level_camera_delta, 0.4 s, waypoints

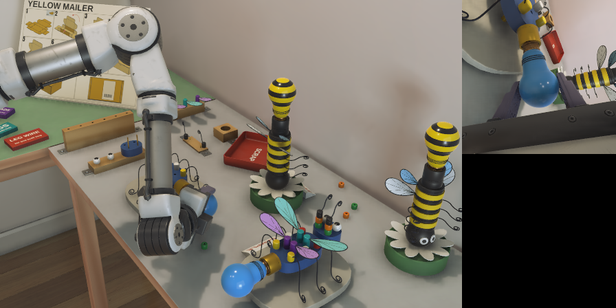R -55 669 918, 29 35 89, 34 -91 25, 57. Base. Camera 1493, 0 51 86, 100 0 0

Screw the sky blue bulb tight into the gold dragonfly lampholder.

R498502498452500559499 B500500500
